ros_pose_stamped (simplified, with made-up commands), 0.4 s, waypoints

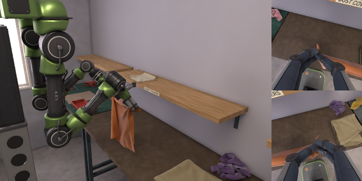R 458 -194 1137, 55 -10 -83, -17 -98 0, 0, tips 0 -6 143, 12 4 144, -12 7 146. L 461 68 1138, 55 10 -83, 17 -98 0, 0, tips 0 5 146, 12 -4 146, -12 -6 148. Base. Camera -125 -1083 1607, 52 79 -33, 83 -55 0
right_pose: {position: {x: 0.4579, y: -0.1940, z: 1.1373}, orientation: {x: 0.953, y: -0.083, z: 0.290, w: 0.026}}
right_gripper: {position: 0.0000}
right_thumb: {thumb_x: 0.0000, thumb_y: -0.0055, thumb_z: 0.1429}
right_index: {index_x: 0.0115, index_y: 0.0036, index_z: 0.1436}
right_middle: {middle_x: -0.0115, middle_y: 0.0068, middle_z: 0.1456}
left_pose: {position: {x: 0.4607, y: 0.0679, z: 1.1379}, orientation: {x: -0.953, y: -0.084, z: -0.289, w: 0.025}}
left_gripper: {position: 0.0000}
left_thumb: {thumb_x: 0.0000, thumb_y: 0.0050, thumb_z: 0.1464}
left_index: {index_x: 0.0115, index_y: -0.0042, index_z: 0.1464}
left_middle: {middle_x: -0.0115, middle_y: -0.0056, middle_z: 0.1484}
base: {forward: 0.0000, left: 0.0000, turn_left: 0.000}

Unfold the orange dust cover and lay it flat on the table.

right_pose: {position: {x: 0.4578, y: -0.1941, z: 1.1374}, orientation: {x: 0.953, y: -0.083, z: 0.290, w: 0.026}}
right_gripper: {position: 0.0003}
right_thumb: {thumb_x: 0.0000, thumb_y: 0.0027, thumb_z: 0.1383}
right_index: {index_x: 0.0115, index_y: -0.0005, index_z: 0.1417}
right_middle: {middle_x: -0.0115, middle_y: -0.0031, middle_z: 0.1414}
left_pose: {position: {x: 0.4606, y: 0.0680, z: 1.1377}, orientation: {x: -0.953, y: -0.084, z: -0.289, w: 0.025}}
left_thumb: {thumb_x: 0.0000, thumb_y: -0.0133, thumb_z: 0.1371}
left_index: {index_x: 0.0115, index_y: 0.0073, index_z: 0.1409}
left_middle: {middle_x: -0.0115, middle_y: 0.0116, middle_z: 0.1405}
